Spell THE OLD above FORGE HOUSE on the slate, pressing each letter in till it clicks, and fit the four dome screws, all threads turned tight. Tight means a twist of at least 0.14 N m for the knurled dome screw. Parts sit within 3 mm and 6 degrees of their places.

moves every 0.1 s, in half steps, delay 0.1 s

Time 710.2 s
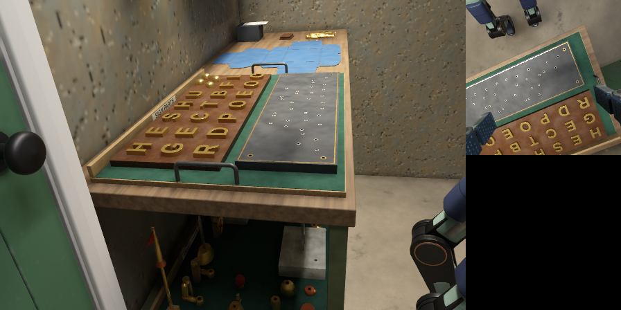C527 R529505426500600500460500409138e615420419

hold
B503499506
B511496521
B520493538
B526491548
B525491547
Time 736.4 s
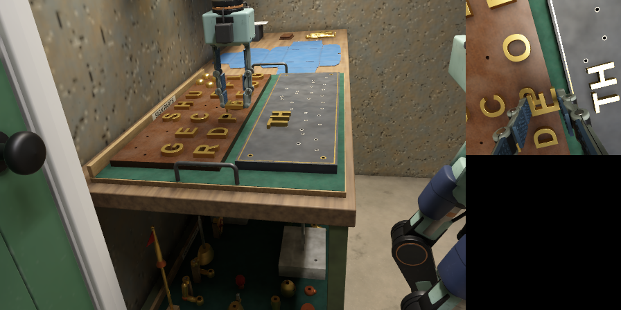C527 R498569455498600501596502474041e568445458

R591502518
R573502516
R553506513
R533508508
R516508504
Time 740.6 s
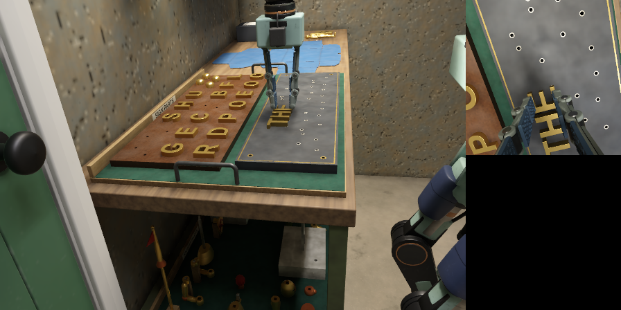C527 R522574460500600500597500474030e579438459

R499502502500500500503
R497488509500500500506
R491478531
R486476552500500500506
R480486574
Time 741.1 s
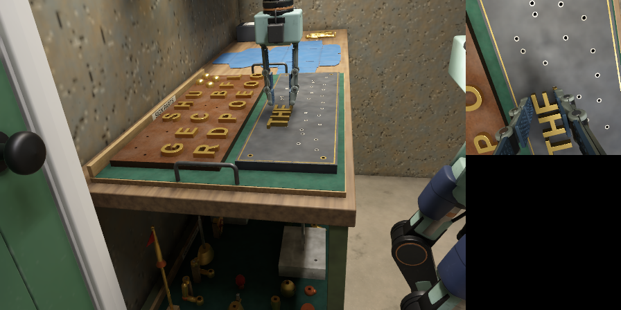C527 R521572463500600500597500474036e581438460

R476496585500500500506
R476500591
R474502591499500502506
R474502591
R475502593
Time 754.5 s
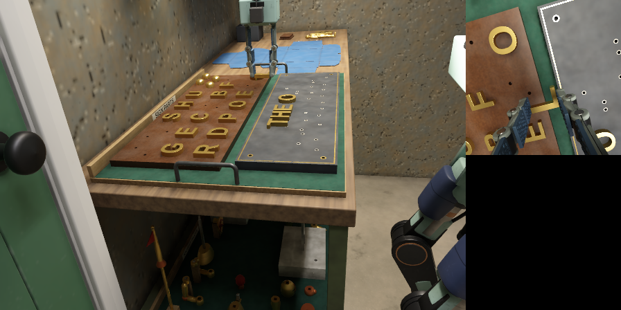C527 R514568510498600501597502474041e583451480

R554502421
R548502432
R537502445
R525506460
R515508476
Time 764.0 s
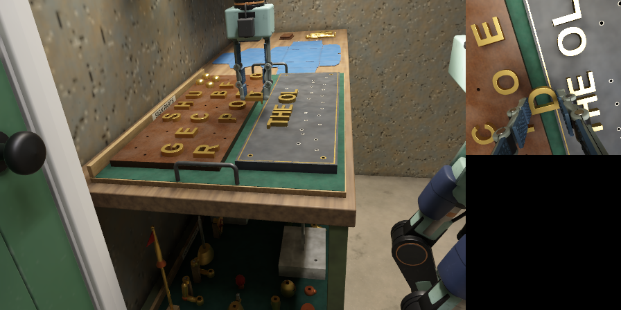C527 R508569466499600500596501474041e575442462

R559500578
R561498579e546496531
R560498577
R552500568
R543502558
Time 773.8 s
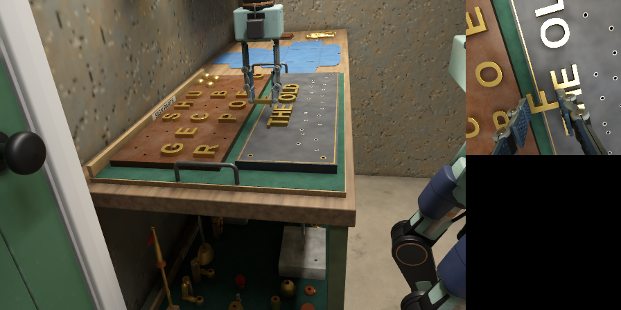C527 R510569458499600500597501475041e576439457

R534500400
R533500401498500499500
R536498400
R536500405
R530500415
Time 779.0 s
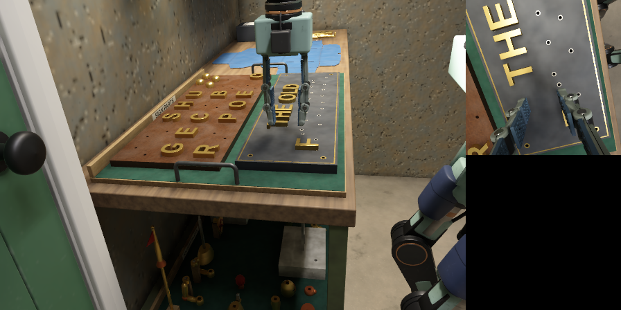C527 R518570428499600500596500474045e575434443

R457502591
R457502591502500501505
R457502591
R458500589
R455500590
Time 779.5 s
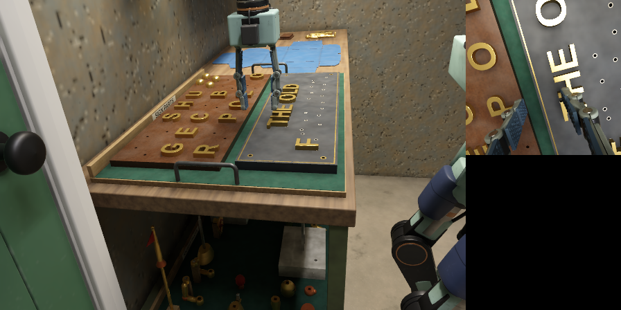C527 R506570453500600500597500474055e572441456

R456502586
R463504578
R471504564
R479504546
R485508529
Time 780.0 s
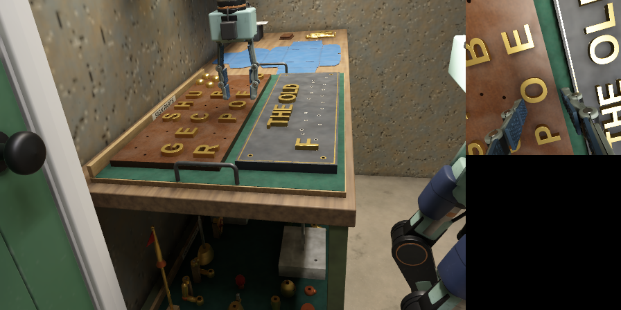C527 R497570472500600500597500474056e569450466

hold
R497504501
hold
hold
R500500500
hold
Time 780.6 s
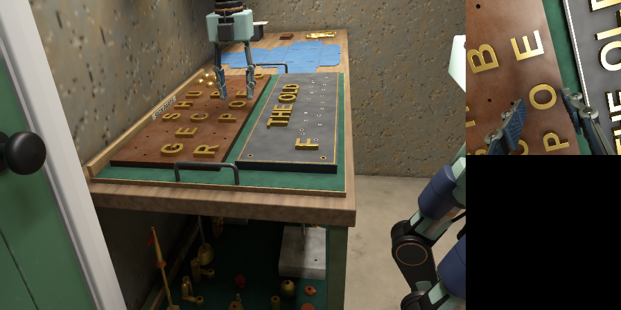C527 R495572476499600501597501474056e567452467

R500502500
R500514500
R499526502e493516513
R499526502
R499518502
hold
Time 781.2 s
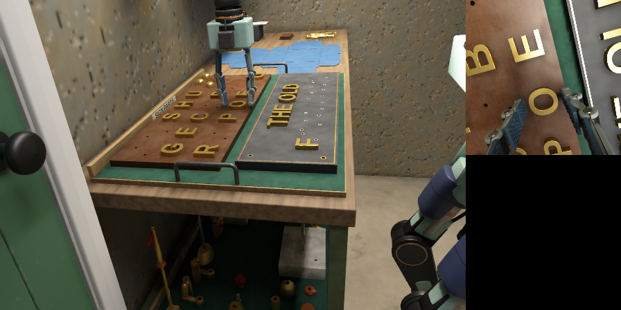C527 R495576477500600500597500474056e566454469

hold
R500500500500500500496
hold
hold
hold
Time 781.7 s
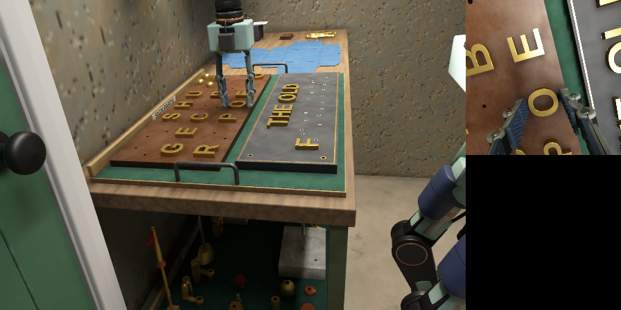C527 R495577476500600500597501474051e566455469

R500500500500500500477
hold
hold
hold
R500498500
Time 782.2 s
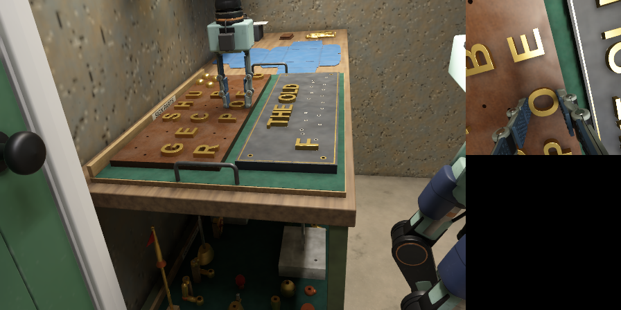C527 R495577476500600500597501474042e566455469

R500490500
R501480498
R505468491
R514460479
R529468455
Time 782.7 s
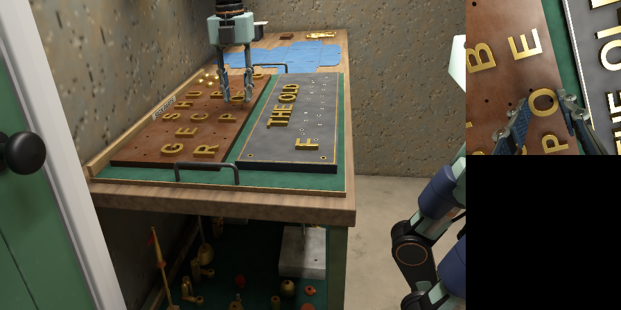C527 R496572475499600500597501474042e567453468

R543484435
R549496422
R551498418
R553500417
R552498419
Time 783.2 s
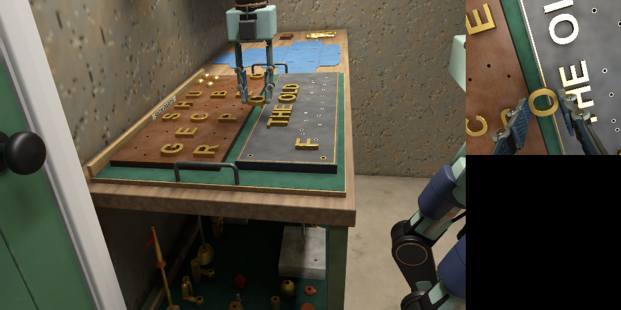C527 R508569456499600501597501474042e574441459

R552500419
R552500419
R552500419
R549498422
R545500429
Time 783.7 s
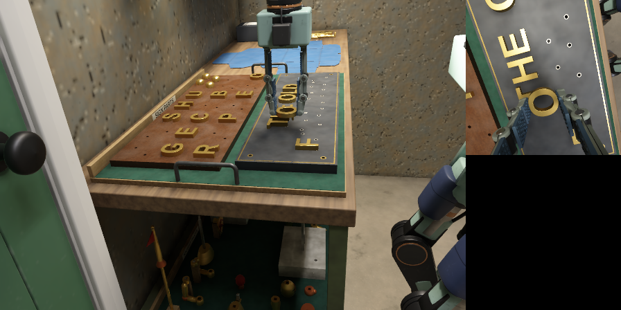C527 R522569434499600501596501474042e579433447

R537502443
R526506463
R515510476
R508508488
hold
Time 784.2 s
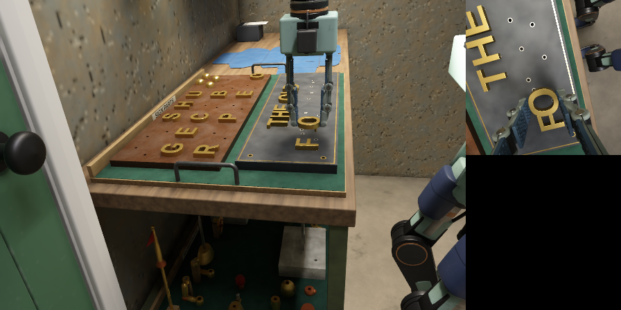C527 R530570422499600500597501474042e580430440

R499500502
hold
hold
hold
R498508499
R498518499500498500500
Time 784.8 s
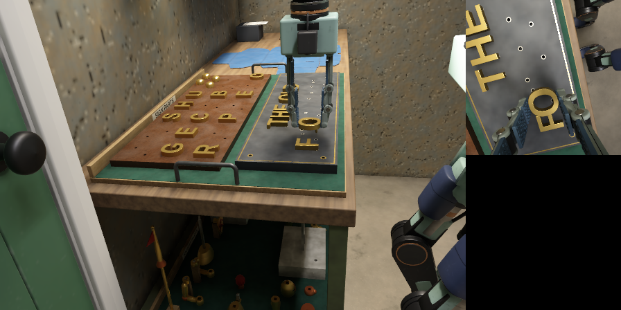C527 R530570422499600500596501474042e580430440

R498520499
R500518500
R502516501
R500512500
hold
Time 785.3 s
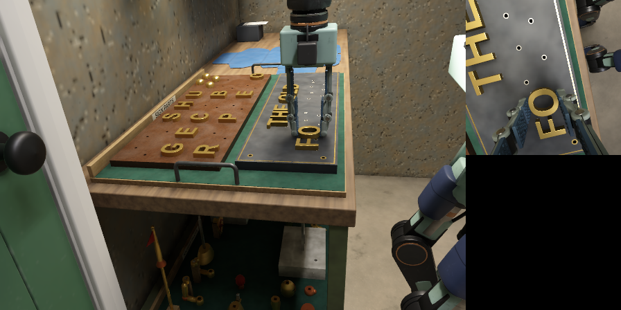C527 R530575422500600500597500475042e576433440

R500502500
hold
hold
R500502500500500500510
hold
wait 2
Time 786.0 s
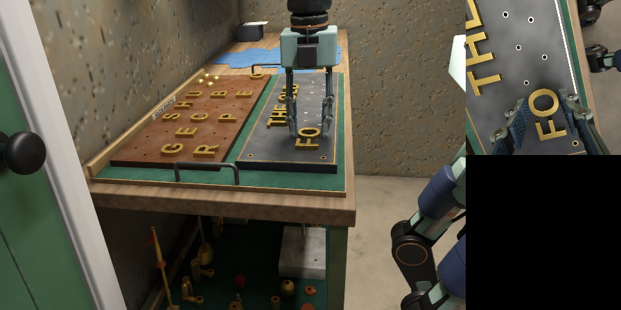C527 R530576422499600500597501475052e575433440

R500492500
R500476500
R500472500500502500478
R500484500
hold
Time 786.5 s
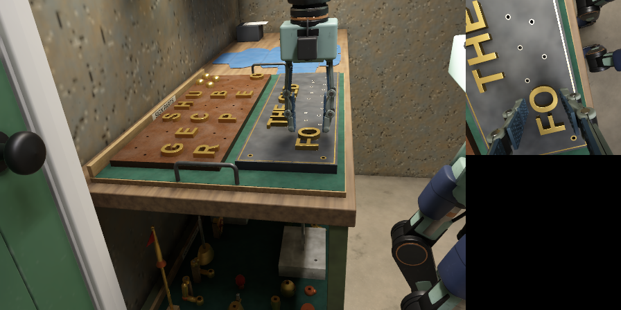C527 R530572422499600500597501474051e578431440

hold
hold
hold
R500506500
R500518500
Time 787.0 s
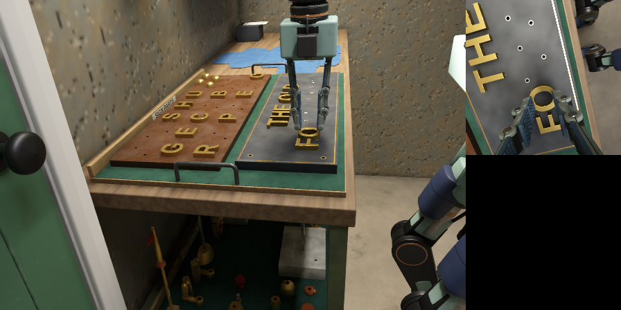C527 R530572422499600500596501474030e579431440

R500526500
R500528500
R500526500
R500520500
R500518500
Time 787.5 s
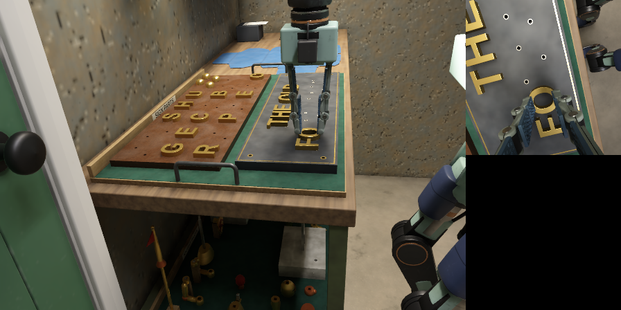C527 R530574422499600500597501474030e576432440

hold
hold
R496502499500500500503
R488488498500500500508
R463478495
R443476492499500502507
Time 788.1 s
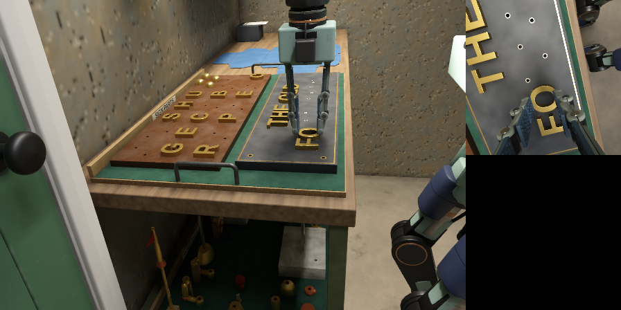C527 R529574422500600500597500474034e577432440

R420488491
R405496487500500500508
R400502488
R400502488500500500504
R400502488e443552505
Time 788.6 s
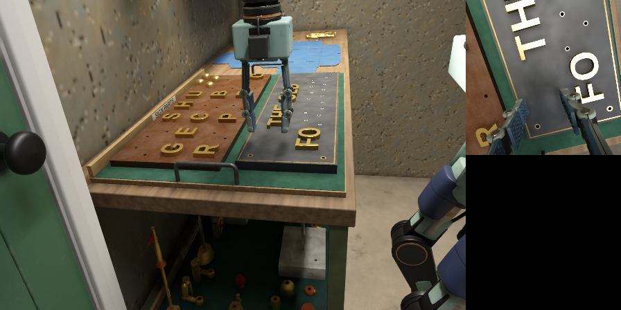C527 R510570419500600500597500474052e566439441

R403502486
R416502487
R429504490
R450506493
R469508497
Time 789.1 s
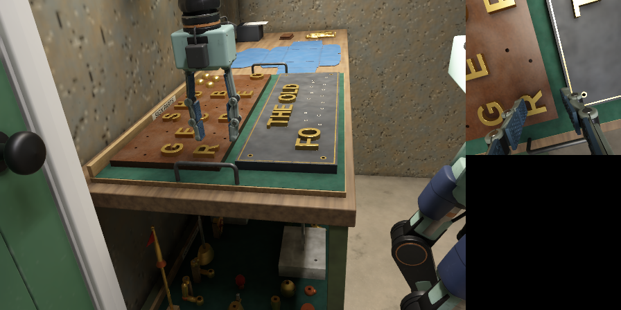C527 R483571416500600500597500474055e552453441

R485506499
R496504501
R500502500499498502500
hold
hold
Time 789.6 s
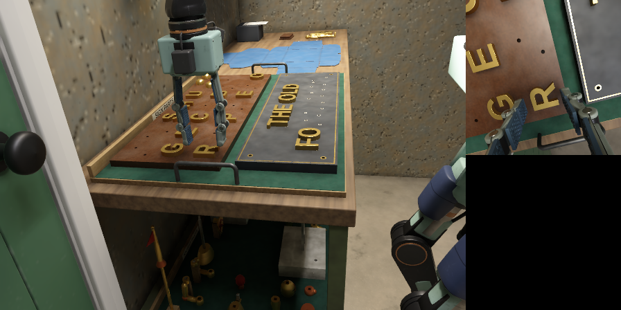C527 R479572415500600500597500474055e549456440

hold
R500514500
R502526501502500501500
R503526499
R501516498
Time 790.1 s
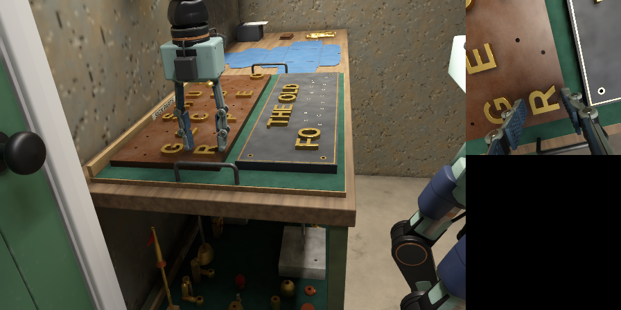C527 R479575415499600501597501475055e549457440

R500508500
hold
hold
R500500500500500500496
hold
R498500499500500500474
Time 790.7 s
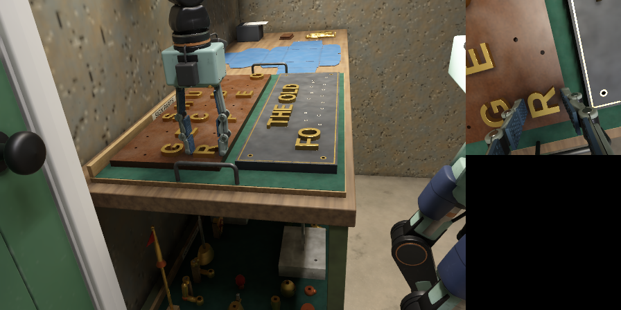C527 R479577415499600501597501475054e548458440

hold
R500500500
hold
R500498500
R500492500
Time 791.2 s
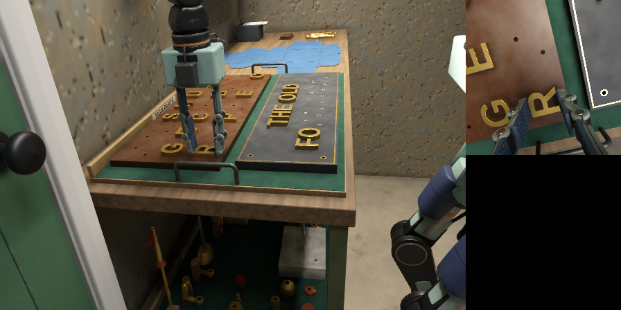C527 R479577415499600501597501475041e548458440

R502480501
R511466504
R527458508
R555468518
R579486528
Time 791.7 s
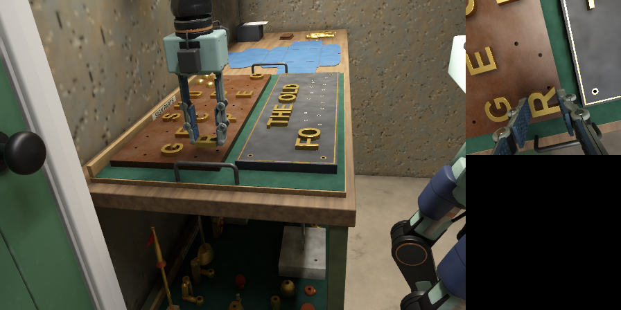C527 R481572416499600501597501475041e552453440

R592496533498502499500
R595498532
R595500532
R599500533
R597498532
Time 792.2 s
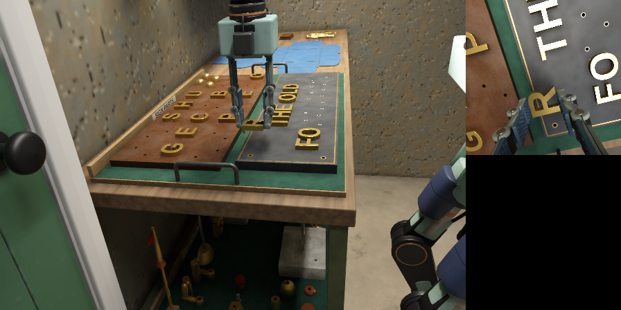C527 R506569424498600500597502474041e568439444

R595500532
R582500527
R565502521
R545506516
R530510511
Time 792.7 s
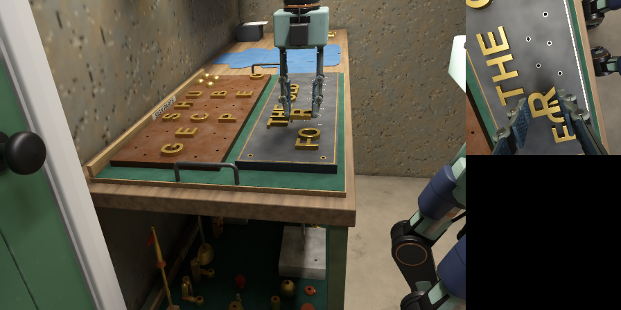C527 R529569432498600500597502474041e583430444

R513506505
R504504501
hold
hold
hold
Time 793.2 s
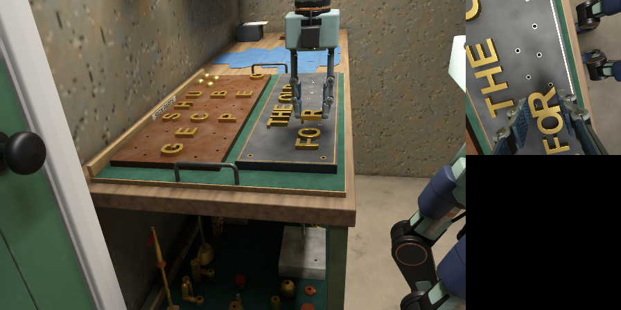C527 R533571433499600500597501474041e584430444

hold
R497508501
R497516501
R500518500
R500518500
R500516500
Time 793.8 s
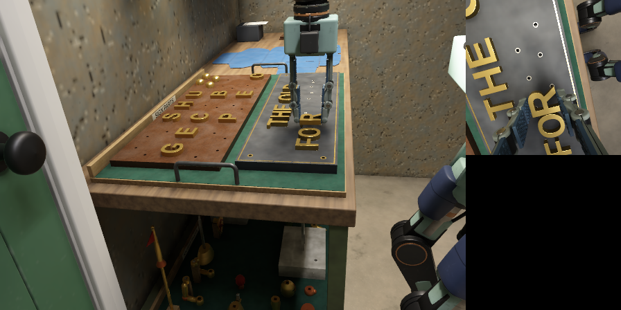C527 R533573434499600500597501474041e582431445

R500512500
R500506500
hold
hold
R500502500500500500511
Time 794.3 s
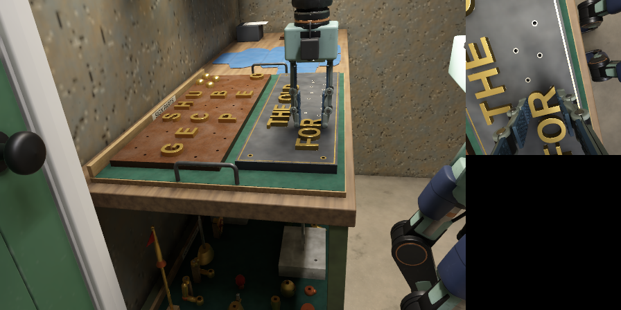C527 R533576434499600500597501474041e580432445

hold
hold
hold
R500490500
R500474500
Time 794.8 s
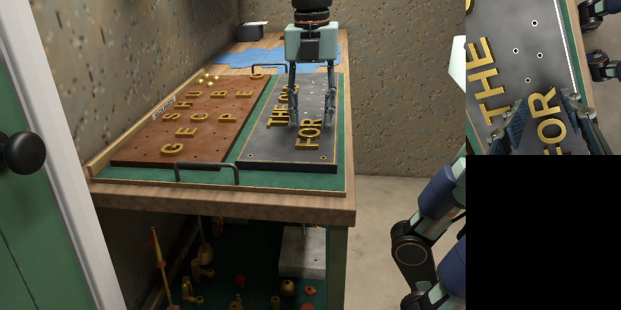C527 R533576434499600500597501474052e580432445

R500472500500500500478
R502486501
hold
hold
hold
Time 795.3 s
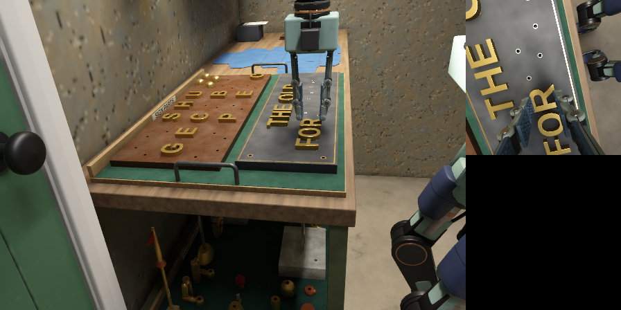C527 R533572434499600500597501474030e583430444

hold
R498506499
R498518499
R500528500
R500528500
R500526500
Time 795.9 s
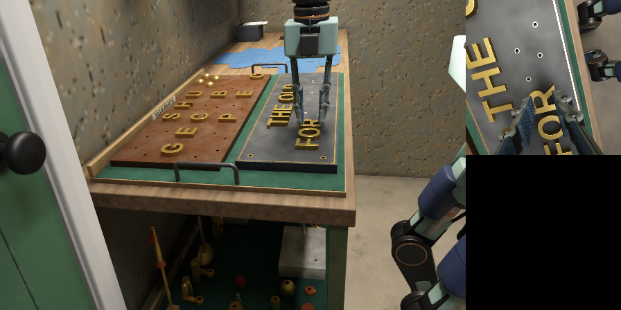C527 R533574434499600500597501474031e581431445

R500520500
R500518500
R500516500e490508509
hold
hold
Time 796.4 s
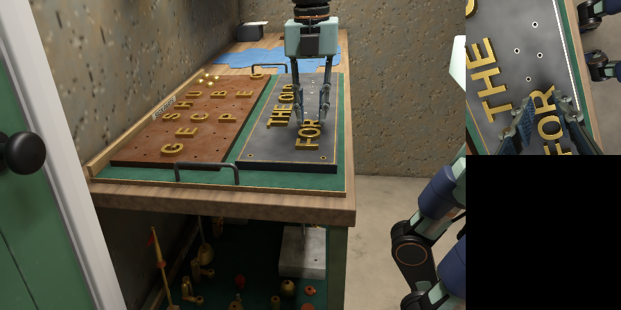C527 R533574434499600500597501474031e581432445

hold
R496502499
R488488498500500500505
R466478494
R445476489500500500508
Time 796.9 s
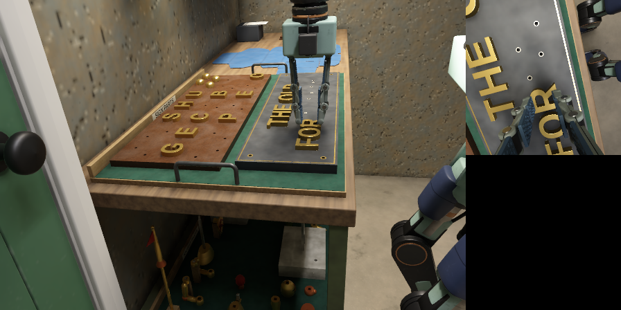C527 R532573434499600500596501474033e581432446

R423486485
R409498482500500500505
R402502482
R400502481499500502505
R402502482
